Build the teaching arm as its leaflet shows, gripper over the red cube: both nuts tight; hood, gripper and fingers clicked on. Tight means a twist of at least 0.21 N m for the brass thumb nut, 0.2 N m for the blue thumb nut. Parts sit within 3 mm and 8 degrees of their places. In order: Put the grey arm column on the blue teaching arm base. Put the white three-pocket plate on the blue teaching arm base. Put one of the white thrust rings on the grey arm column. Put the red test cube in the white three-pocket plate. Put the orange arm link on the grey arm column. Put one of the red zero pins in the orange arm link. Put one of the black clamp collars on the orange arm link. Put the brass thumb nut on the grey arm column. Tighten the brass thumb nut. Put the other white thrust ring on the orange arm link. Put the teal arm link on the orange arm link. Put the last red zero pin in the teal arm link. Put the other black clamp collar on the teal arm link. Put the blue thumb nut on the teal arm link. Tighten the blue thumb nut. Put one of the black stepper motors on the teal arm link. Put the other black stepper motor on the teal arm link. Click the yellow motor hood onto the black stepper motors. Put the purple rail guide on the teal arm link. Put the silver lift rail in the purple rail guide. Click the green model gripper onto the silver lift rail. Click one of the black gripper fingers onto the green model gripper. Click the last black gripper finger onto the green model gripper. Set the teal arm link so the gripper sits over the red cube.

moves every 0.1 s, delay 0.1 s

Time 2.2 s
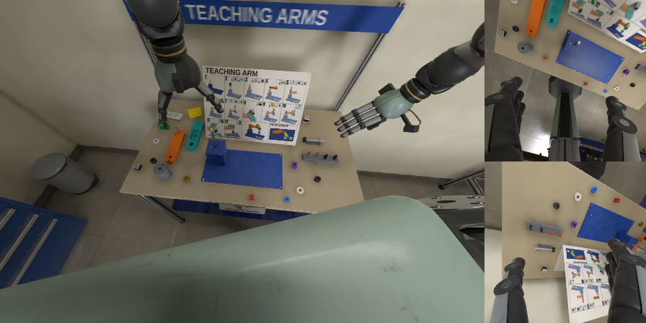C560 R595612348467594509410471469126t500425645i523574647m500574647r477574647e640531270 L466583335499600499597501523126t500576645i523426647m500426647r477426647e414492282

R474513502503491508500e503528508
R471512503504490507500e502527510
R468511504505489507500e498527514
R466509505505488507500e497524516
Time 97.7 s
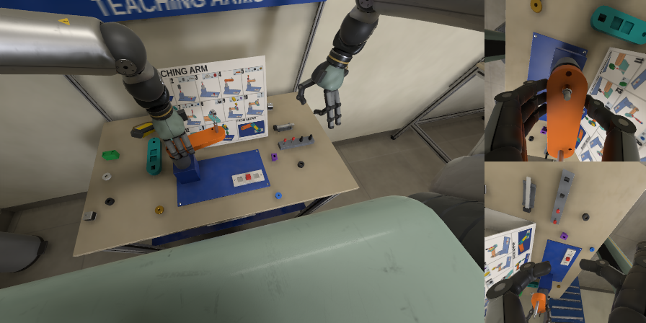C560 R557605364478596483561500421040t500470629i523603629m500528631r477602629e611522313 L450617332503600501456501590050t500535644i523467646m500467647r477467647e394516288

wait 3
Rt500499503m500502502
Rt500490510m500511510
Rt500475517m500528516
Rt500461514m500535514
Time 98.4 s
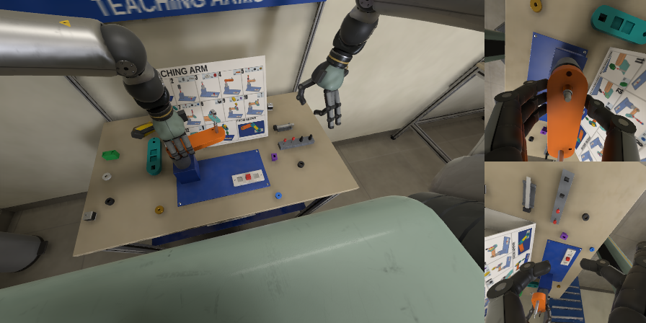C560 R557605364478596483561500421045t500468632i523603629m500531634r477602629e611522313 L450617332503600501456501590050t500535644i523468646m500468646r477468646e394517288

Rt500463507m500530507
Rt500475500m500521500
hold
hold
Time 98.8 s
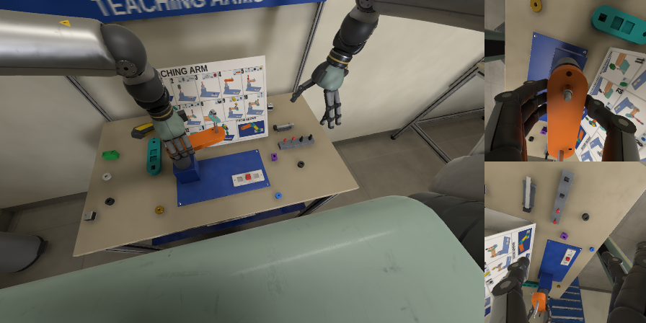C560 R557605364478596483561500421124t500428646i523603629m500569648r477602629e611522313 L450617332503600501456501590050t500535644i523468646m500468646r477468646e394517288

hold
R499501499499504499500t500503500m500497500 Lt500486498i500508499m500508499r500508499
R498504499498508498500t500506500m500493500 Lt500501500i500501500m500501500r500501500
R498507499497514498500t500509500m500490500 Li500499500m500499500r500499500
